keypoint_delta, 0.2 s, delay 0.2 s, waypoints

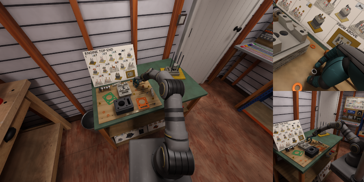R -13 630 603, -28 94 -19, -56 0 83, 13, tips 13 21 104, 13 58 105, 5 37 62. Base. Camera 656, 0 76 65, 100 0 0

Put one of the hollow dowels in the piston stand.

R500502499495500508505500496t500506500i500495500m501500500
